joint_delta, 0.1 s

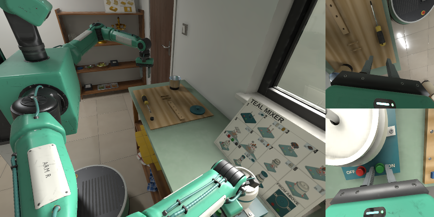R joints 79 77 -91 92 84 -71 16, 569 -558 46, 15 0 -99, 1 -100 1, 32. L joints 114 56 -113 109 102 -84 -69, 547 302 190, 0 1 -100, -88 48 0, 40. Torso joints 604. Base. Camera 275 -729 647, 30 76 -57, 94 -35 3

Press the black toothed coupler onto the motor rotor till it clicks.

R509503509508503482503505 B500500500
